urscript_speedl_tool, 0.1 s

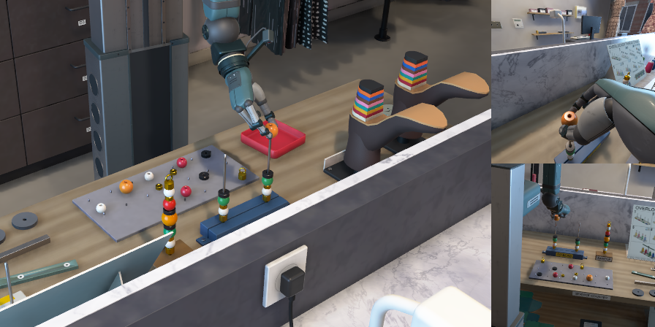R 83 843 1448, 62 76 -18, -28 0 -96, 14, tips 15 27 124, 15 66 125, 7 45 63. Base. Camera 1048, 2 54 84, 100 -4 0

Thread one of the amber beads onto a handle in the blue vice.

speedl(in_tool([-0.089, 0.001, 0.112, 0.00, 0.00, 0.00]), a=5)
rq_move(255)
set_thumb([0.000, 0.000, 0.000])
set_index([0.000, 0.000, 0.000])
set_middle([0.000, 0.000, 0.000])
set_base([0.000, 0.000, 0.00])
